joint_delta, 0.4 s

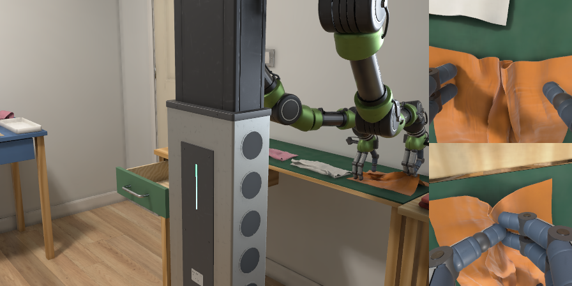R joints -14 36 55 -13 -53 -160, 726 -82 841, -1 0 -100, -100 4 1, 0, tips 0 -3 140, 12 6 143, -12 7 144. L joints -12 32 54 -14 -43 -160, 723 99 801, 7 0 -100, 100 1 7, 90, tips 0 54 145, 12 -53 147, -12 -53 146. Torso joints 644. Base. Camera -820 -828 1337, 63 74 -24, 76 -64 0

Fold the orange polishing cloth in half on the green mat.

R500500501500500500500t500517490i500486493m500483492 L500493508500501501501t500500501i500499499m500500501 B500500500
